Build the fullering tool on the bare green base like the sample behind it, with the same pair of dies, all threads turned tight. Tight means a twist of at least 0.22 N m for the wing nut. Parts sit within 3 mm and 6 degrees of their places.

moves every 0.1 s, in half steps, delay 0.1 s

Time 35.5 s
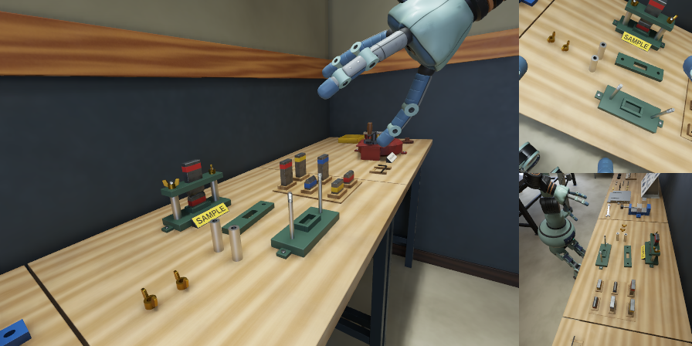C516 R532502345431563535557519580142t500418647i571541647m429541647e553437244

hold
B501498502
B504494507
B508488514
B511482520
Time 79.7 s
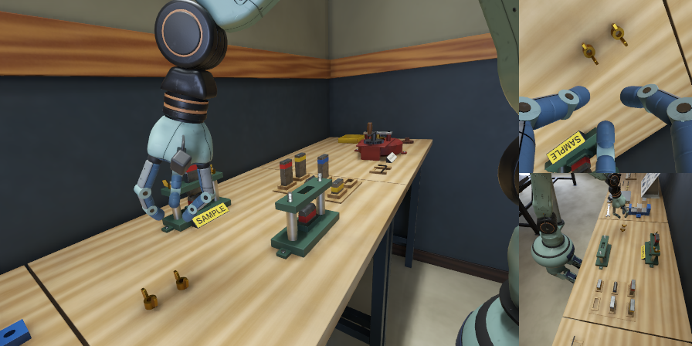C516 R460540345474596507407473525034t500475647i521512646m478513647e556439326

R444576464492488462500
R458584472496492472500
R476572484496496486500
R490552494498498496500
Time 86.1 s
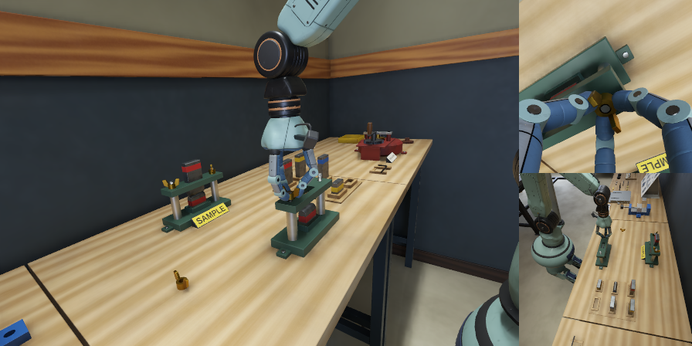C516 R511546372500600500402500518013t500485645i514507645m489506645e568436326

R502500498500554500500t501517490
R502502496500584500500t501520489i479483484m516488489
R502502496500604500500t501523487i476481481m519486486
R502500496500612500500t501525484i473480477m522485483
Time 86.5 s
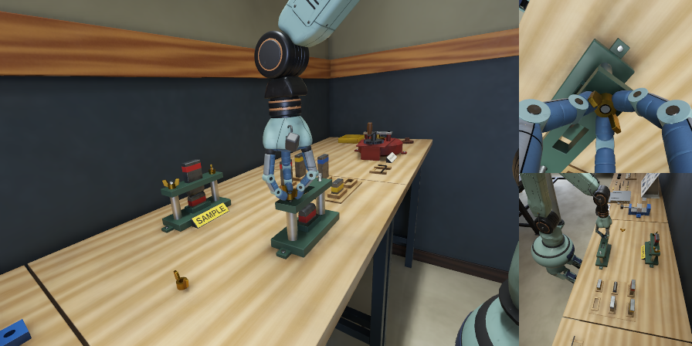C516 R512546371499600500427499568013t500485645i513507645m489506645e569436326

R500500496500614498500t501525484
R500502496500614498500t501513494i485488491m512492493
R500502498500616500500t500499500i500499500m500499500
R500498498500616500500t500497500i502501500m498501500
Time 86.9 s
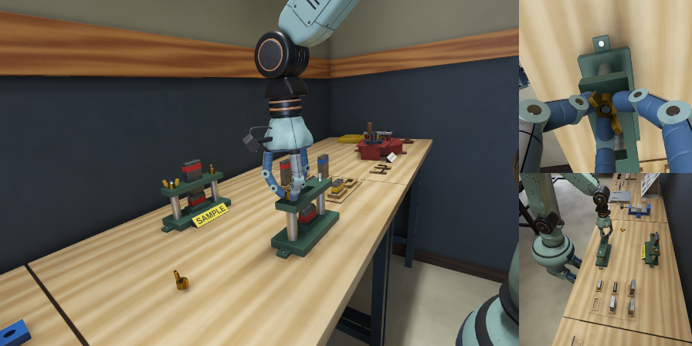C516 R512546371500600500504500600014t500484645i514508646m489506645e569436326

R500496500500614500500t500497500i502501500m497501500
R502492502500614500500t500499500m499500500
R504490502500614500500t500498500i502501500m498501500
R506490504502606500500t500491500i508504500m490506500
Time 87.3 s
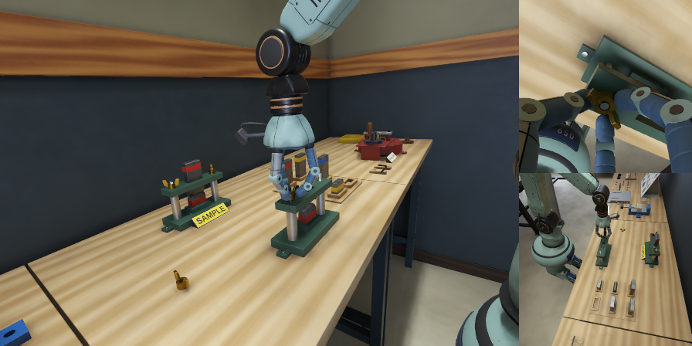C516 R513545371500600500572501570020t500480646i516509646m486507646e569436325

R508494508502594500500t500489500i508505501m489506501
R514498518500560500500t500487500i509506501m489507501
R520502534500514500500t500489500i507504501m492505501
R528502538500484500500t500492499i505503500
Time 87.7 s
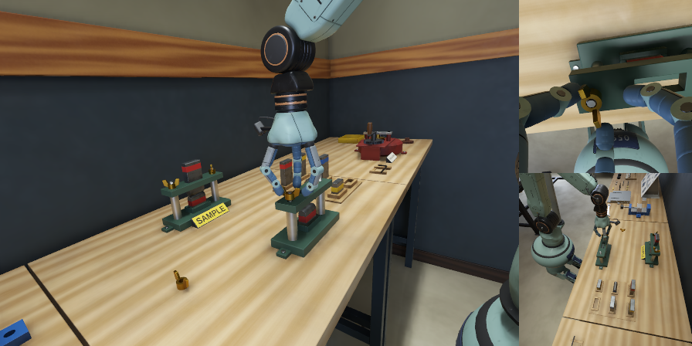C516 R515544374499600500598501522045t500466646i525514647m475514646e570435325

R534500528500474500500
R536500508500472500500t500501500
R534500490500472498500t500505500
R522500474500472498500t500507500
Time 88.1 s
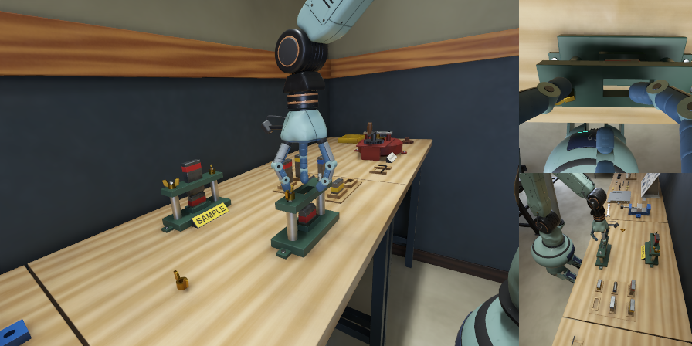C516 R522544379499600501591501541055t500458647i528516647m472516647e572435324

R510502456498470498500t500508500
R490500460500470500500t500504500
R470502474500470500500
R458502492500470500500t500499501
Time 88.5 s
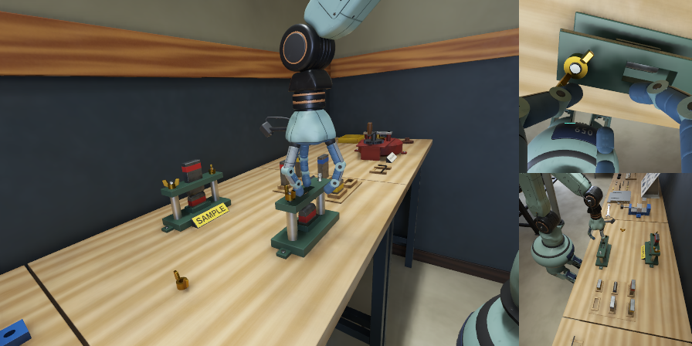C516 R522544372499600500582500558048t500469646i528517647m472516647e574434321

R454502510500472500500t500497501
R460502526500472500500t500496501
R472502540500474500500
R490500544500474500500t500498501
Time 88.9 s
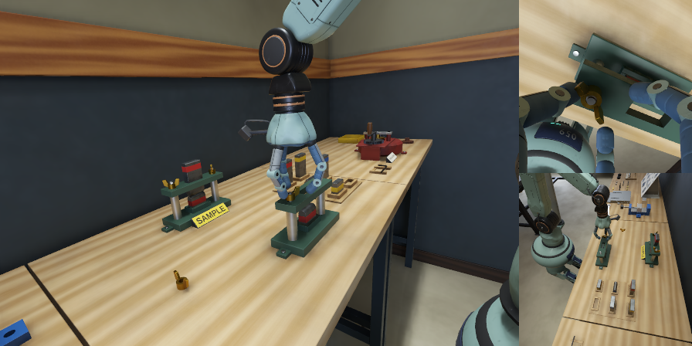C516 R513544375500600500567500574050t500466647i528517647m472516647e569436326

R508500542500474500500
R522502532500474500500
R532502516500472500500t500504499
R534502496500472500500t500505499
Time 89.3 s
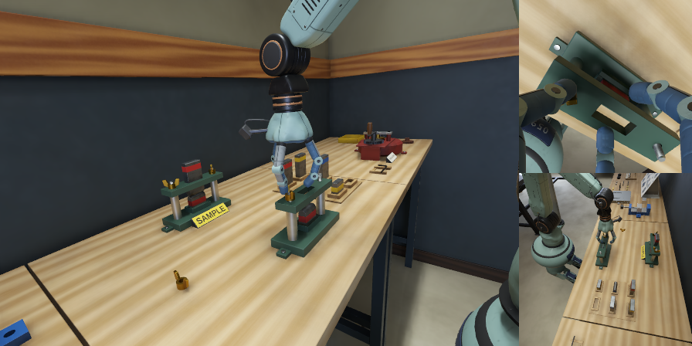C516 R515544383499600500551500586053t500462648i528517647m472516647e566437329

R530500476500472500500t500504499
R514500466500472500500
R494500462500472500500
R474502466500474500500
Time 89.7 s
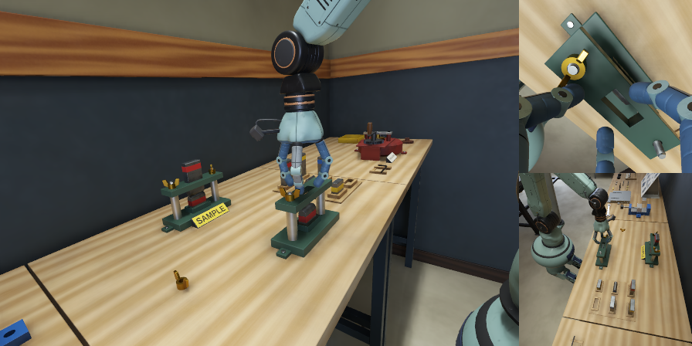C516 R519544377499600500529500596047t500470646i528517647m472516647e570436325

R460502476500472500500t500497501
R454502494500472500500t500496501
R454500512500474500500
R464500526500474500500t500497500
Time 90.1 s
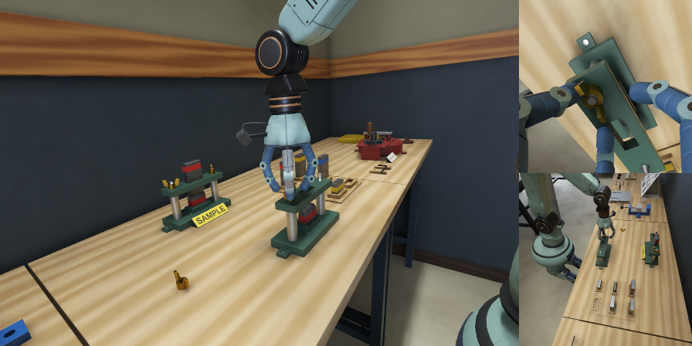C516 R511544375500600500511500599050t500467647i528517647m472516647e568436327

R478502538500474500500
R494502540500474500500t500502500
R512500534500474500500
R526500522500472502500t500506499
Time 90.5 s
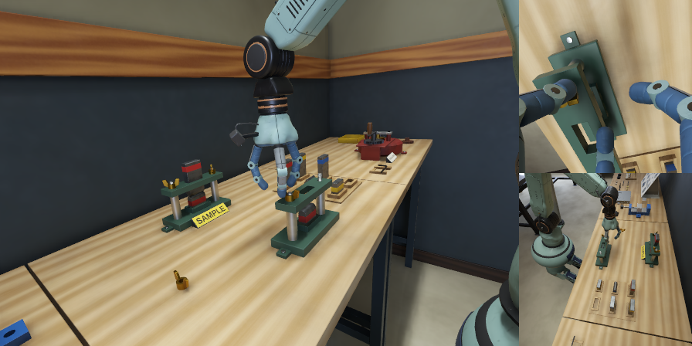C516 R507544383500600500489500599052t500463647i528517647m472516647e563438332

R538502502500472500500
R532500484500472500500
R520500468500472500500
R504502458500472500500
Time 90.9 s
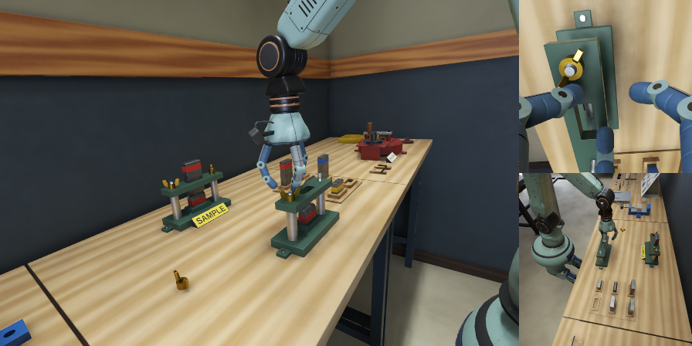C516 R513544382499600500470500596047t500470646i528517647m472516647e565437330

R486500456500472500500t500497501
R470500464500474500500t500496501
R458500480500474500500t500496501
R454502498500474500500t500497501
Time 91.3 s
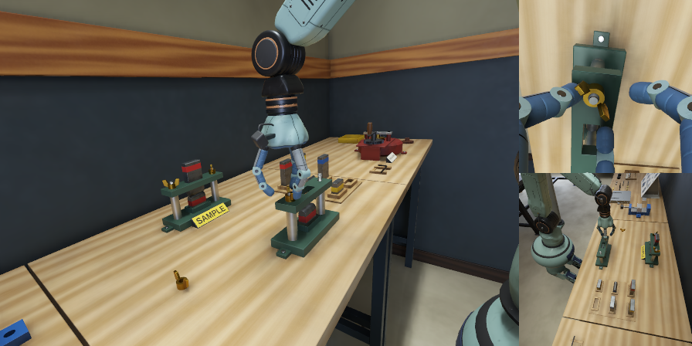C516 R508545373500600500449500586050t500466647i528517647m472516647e566437328

R458502514500474500500
R470502526500474500500
R486502534500472500500t500503499
R504500532500472502500t500505499
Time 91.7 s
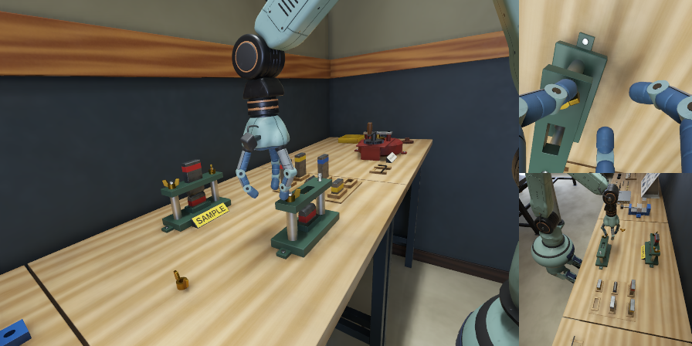C516 R502545377500600500434500575052t500463648i528517647m472516647e561439331

R524500528500472502500
R534500510500474500500
R536500490502472500500
R530500472502472500500
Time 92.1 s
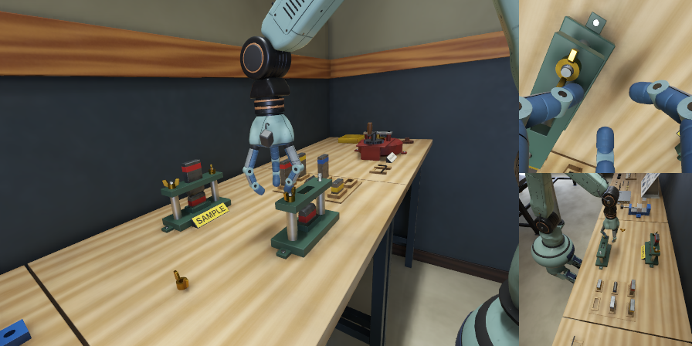C516 R506545381499600500420500560048t500470646i528517647m472516647e562439332

R520500460500472500500
R504500458500472500500t500496501
R490500464500474500500
R496500476498480498500t500496500
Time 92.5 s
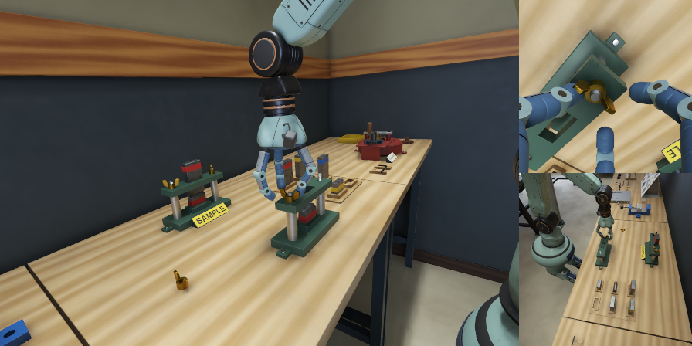C516 R509545373499600501409499542048t500469647i528517647m472516647e567437327

R516500488498492500500
R522500496
R514500500t500501500
hold
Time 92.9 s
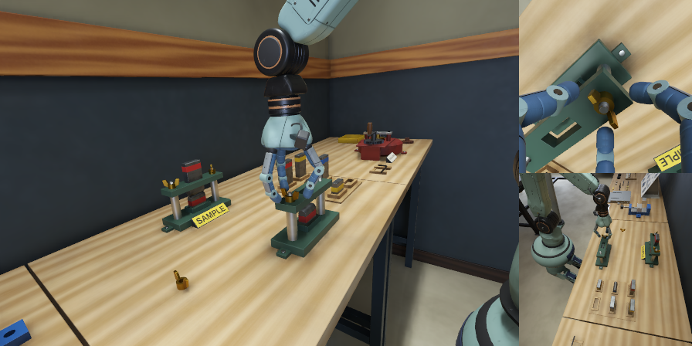C516 R512545371499600500407499536051t500465646i528517647m472516647e569436326

Rt500502500
hold
R500498502500502498500t500505500i496497500m505498500
R500498502500508498500
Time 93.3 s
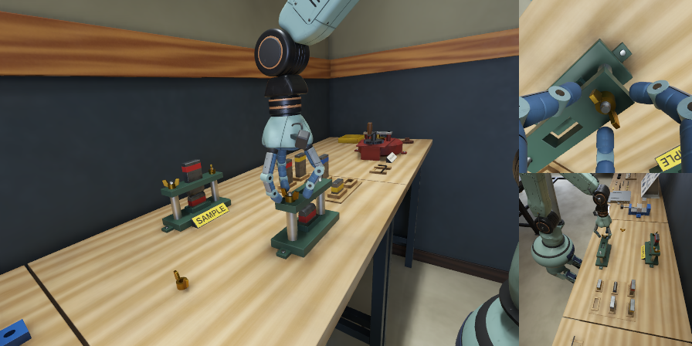C516 R512545371500600500407500536048t500468647i528516647m473516647e569436326

R498500502500510500500t500512500i490494500m510494500
R500504500500506500500t500504499i495497498m505497498
R500506500t500511496i486492494m514492494
R500508500t500505500i492496500m504498500
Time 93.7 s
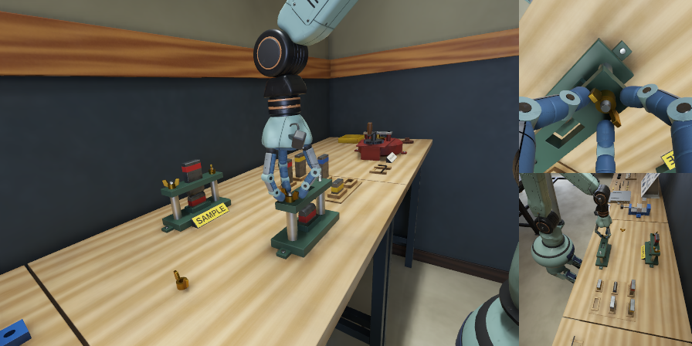C516 R512545371500600500409500541027t500477645i518510644m482510645e568436326

R500508500500508500500t500508501i494497502m505497502
R500508500500520500500t500503499i498499499m503498499
R500506500500540500500t500502498
R498504498500562500500t500508497i491495496m508495496
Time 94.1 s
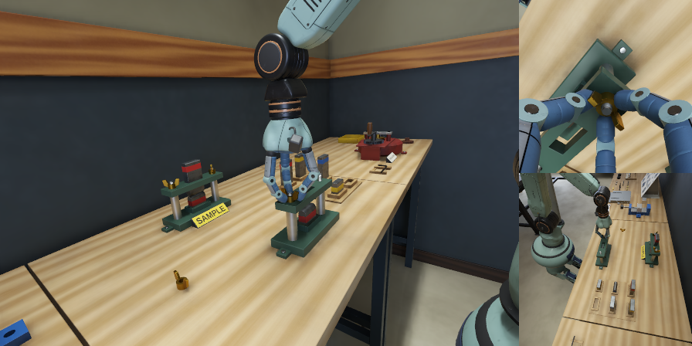C516 R512547372500600500414500550018t500481646i515509646m487508645e568436326

R498502498500574500500i489494496m508495497
R496502496502580500500t500510497i487494495m507496497
R494502496502582500500t500510496i485494494m507496497
R492502496500582500500t500510496i484494493m507495496
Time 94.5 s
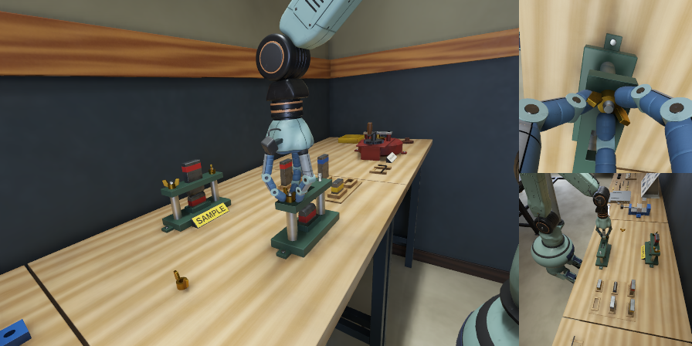C516 R513547372500600500459500591016t500482646i518507646m492505643e568436326

R490502498500570500500t500511495i482493492m508495496
R490502498500548500500t500512495i480493491m508495495
R490502500502530500500i480492490m509495494
R492502500502524500500t500513494i481491490m512495493
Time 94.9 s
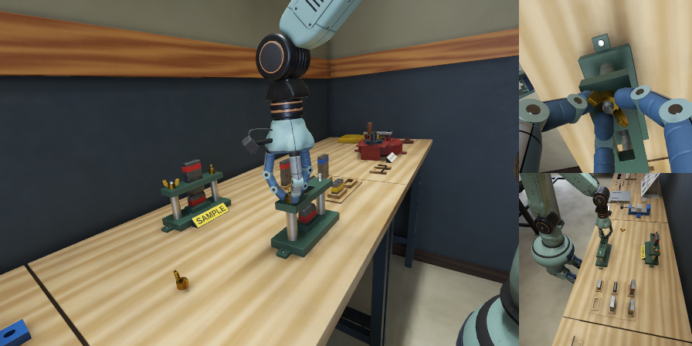C516 R513547371501600500495500600014t500484646i516508646m490503643e568436326

R492502502500524502500i480490489m513494493
R492502502500524502500t500514493i479489488m514494492
R492502502500528500500t500515492i478489487m515494491
R492502502500538500500i477489486m515493490
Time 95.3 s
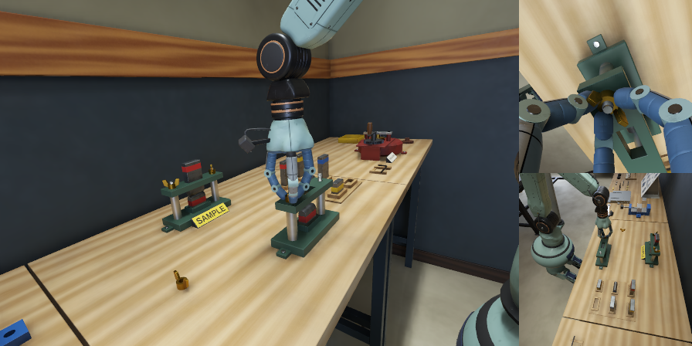C516 R513547371500600500510500600013t500484646i517508646m491503643e568436326

R492502502500538500500t500516492i476488486m516493490
R492502502500526500500t500517491i475488485m516492489
R490502502500516500500i473488484m517492489
R490502504500514500500
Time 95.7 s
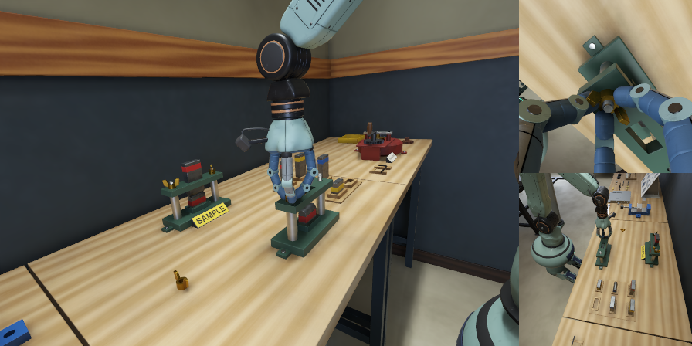C516 R513547371501600500530500595012t500485645i518507646m493503642e568436326

R490502504500514502500
R490502504500514502500i474489485m515492490
R490502504500514500500t500515492
R490502504500514500500
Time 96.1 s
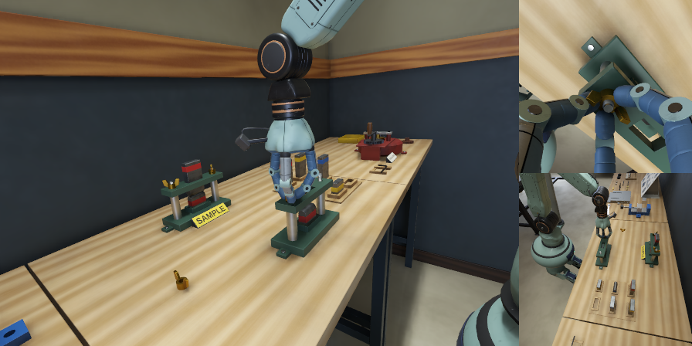C516 R513547371500600500538500593012t500485645i519506646m493503642e569436326

R490502504500514500500m514492491
R490502506500514500500
R488502506500514500500
R488502506500514500500
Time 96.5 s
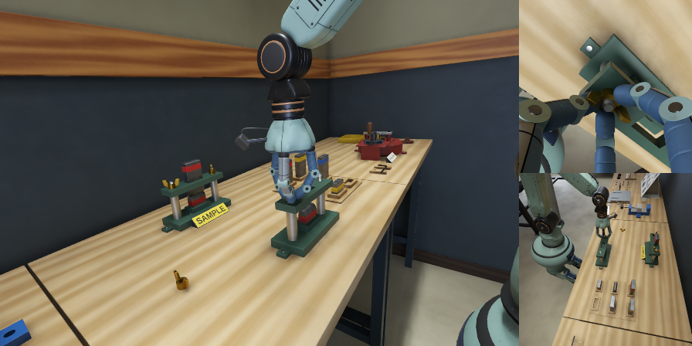C516 R513547370500600500545500589012t500485645i519506646m494503642e569436326

R498502502500498500500
hold
R496502502
hold
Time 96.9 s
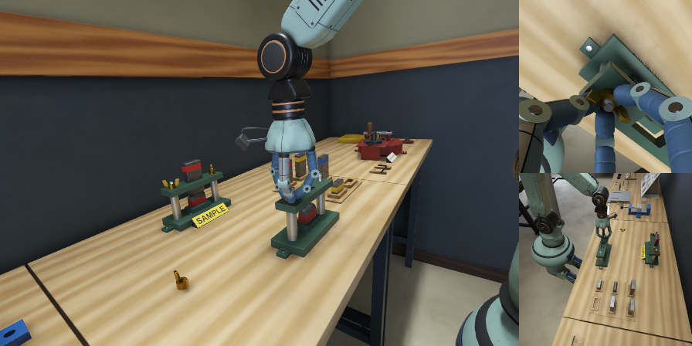C516 R513547370500600500544500590011t500486645i519506647m494503642e569436326

hold
R492500504498486500500t500509495i482493491m509496494
R486500506498470500500t500502499i495498499m502499499
R486496506500468502500t500499500i502500500m499501500
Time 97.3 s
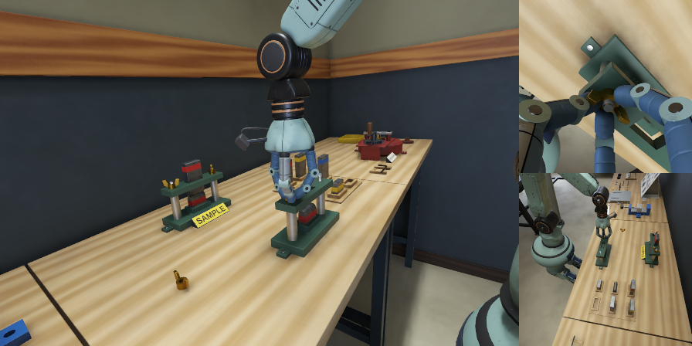C516 R513547371500600500537500593012t500485645i518507646m492503643e569436326

R488488504500474502500t500497500i505501500m499502500
R490470504500484502500t500493500i507503500m494505500
R490452502502490502500t500491500i504504500m490508502
R482448496510480512500t500493500i501504500m490507503
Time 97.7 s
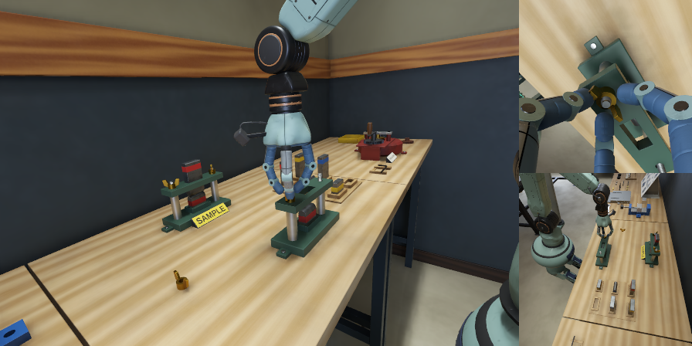C516 R512542371500600500520500598024t500478646i523509647m488506643e569436325

R474456488518464522500t500496500i499503500m493505502
R464470480528456530500t500500501
R454488474534452536500i499501500m498501501
R440504468538446536500m499501501
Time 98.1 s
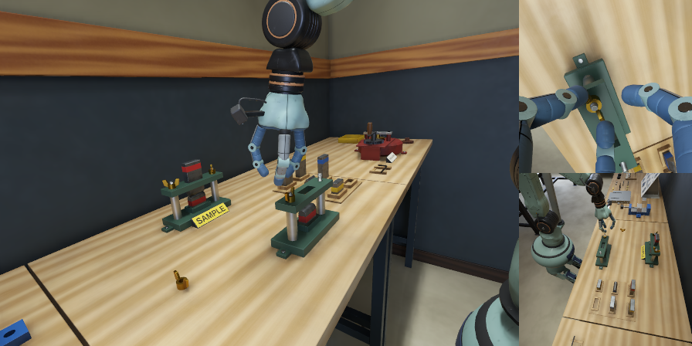C516 R504534368480597514494484599035t500474647i523512647m479512646e579434318

R430516463538442532500
R414528459532436520500
R404538455526434504500
R400548457516434482500
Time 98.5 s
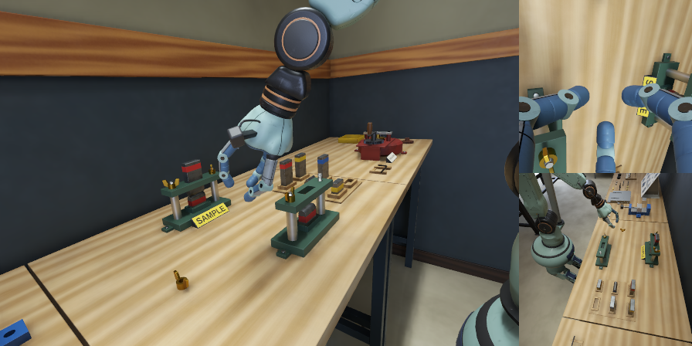C516 R487538361455586523458457580035t500475647i522513647m478513647e582434318

R404552459508438464500
R416552465500444454500
R428552469494450450500
R438554474490454452500
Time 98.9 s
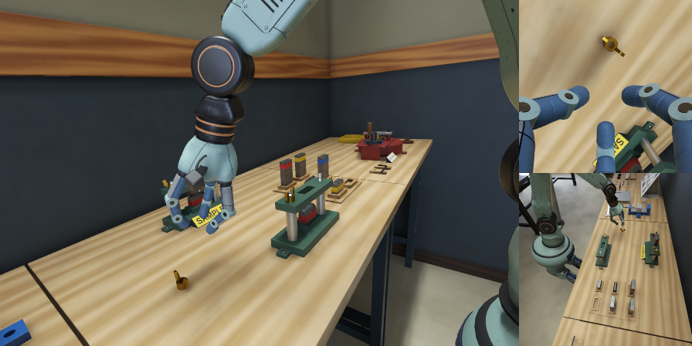C516 R466551351478597507414477546035t500475647i522513647m478513647e550442329

R448554480490458458500
R464550486494470472500
R480540492496484488500
R494522496498494496500
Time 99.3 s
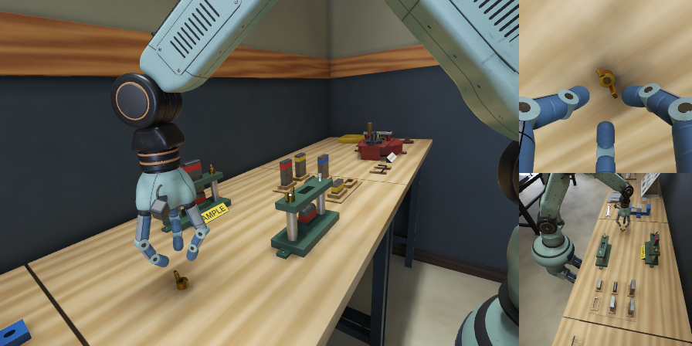C516 R459561348499600500404499526035t500475647i522513647m478513647e533452332

hold
hold
hold
R500526500500500502500
R500552498t500507500i495497500m505497500
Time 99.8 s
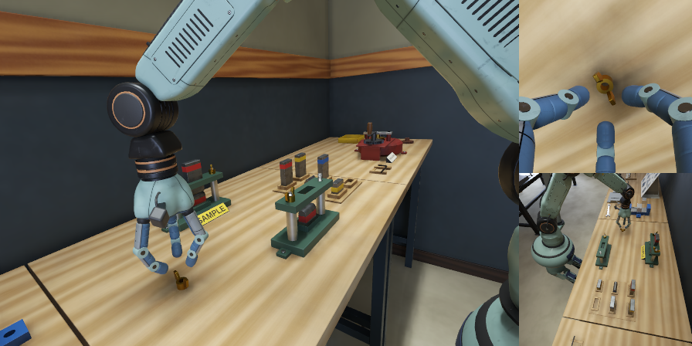C516 R458563348500600500403500525035t500475647i522513647m478513647e529455332

R500552498t500512500i490494500m510494500
R500538500t500505499i496498499m504498499
R502522500t500509496i488493494m512493494
Rt500516491i479488487m520488487
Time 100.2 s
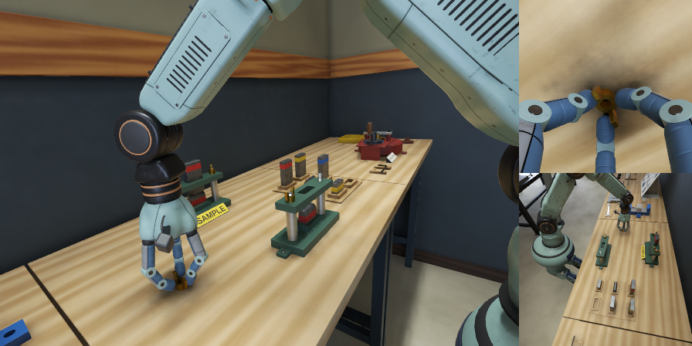C516 R458572347500600499403500525019t500483647i516509647m485509647e526458333

Rt500516492m519489489
Rt500518491i478487486m520489488
R500500500
Ri479486486
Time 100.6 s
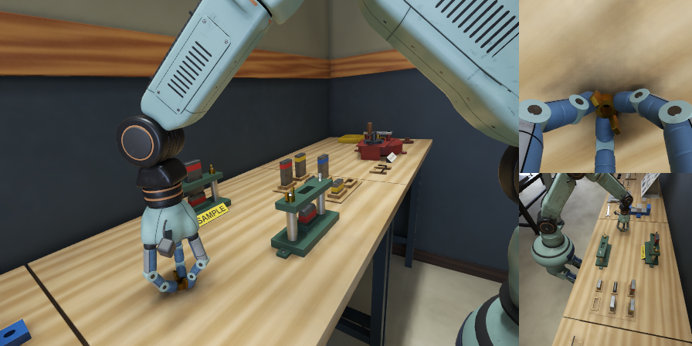C516 R458573347500600499403500525013t500485645i513509645m488506644e526458333

hold
hold
R506478504
R516454512
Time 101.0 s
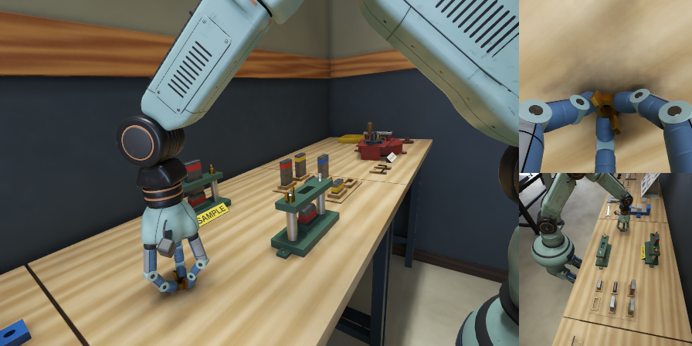C516 R459572348499600500403500525013t500485646i513509645m488506644e527457333

R538438526
R558432540i480485486m519490488
R572432551
R578438555t500520489i477483484m522488486
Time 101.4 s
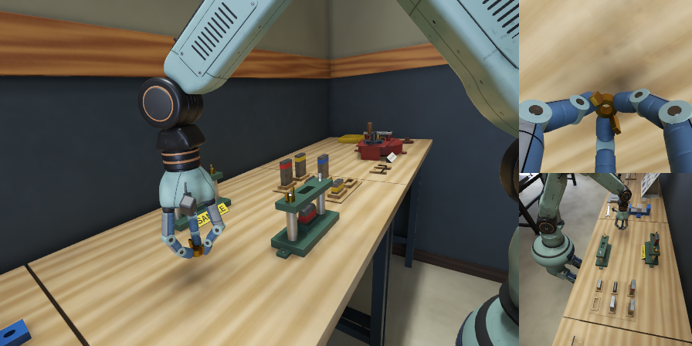C516 R468559354499600500403499525013t500485646i514508645m489507644e536450333

R582442557t500522487i474482481m524487483
R582444559t500524485i471481477m526485480
R584448559m524485481
R584450559i471482478
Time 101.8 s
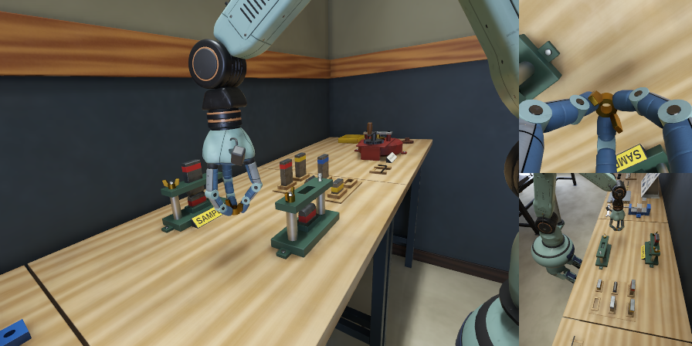C516 R486546367499600499403499525012t500485646i514508645m490507644e552442333

R586454561m523485482
R586456563
R586460563502500500500
R590464563
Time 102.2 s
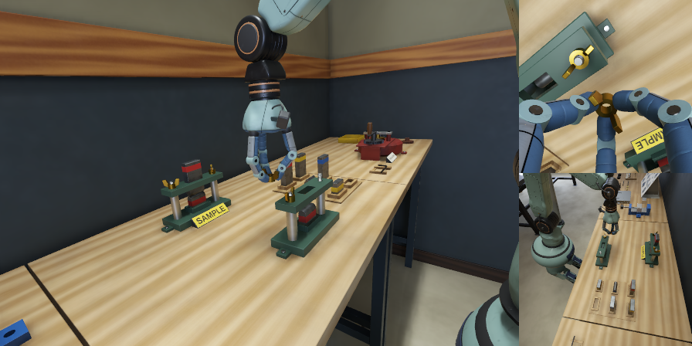C516 R505536380499600500403499525012t500485645i514508645m490507644e564437329

R591470565
R589478565
R582496561
R570512551
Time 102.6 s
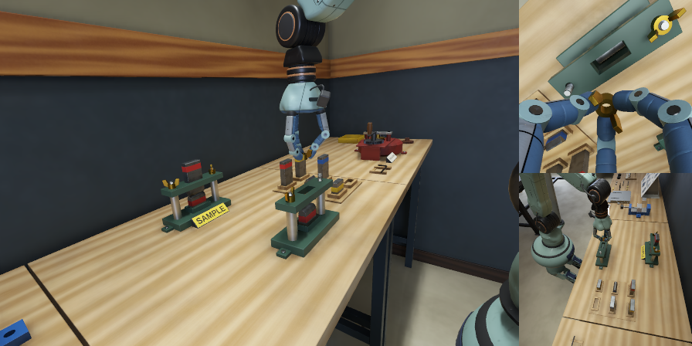C516 R525531393498600500403498525012t500485645i514508645m490507644e570436326

R544524532t501523486i472482479m522485483
R520528514500502498500
R506522504t501521488i475483482m520487486
R500512500t501516491i480486487m514490491
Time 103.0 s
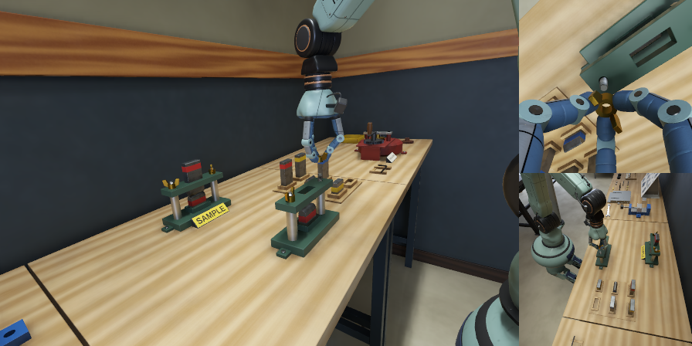C516 R533535399499600500403499526012t500485645i514508645m490507644e569436329

R498506500t501516491
Rt501516491
Rt501517491
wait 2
R502504500
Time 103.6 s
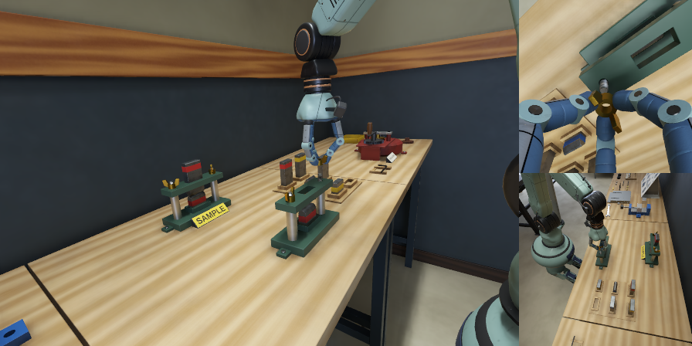C516 R533537399499600500403499526013t500485646i514508645m489506645e569436329

R502510500
R502512500
R502510500500500498500
R502510500
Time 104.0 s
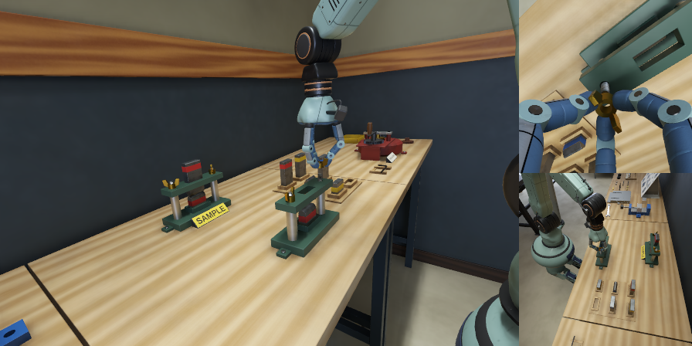C516 R533539399499600500403499526013t500485646i514508645m489506645e569437330

R502512500
R502512500
R500510500
R500510500
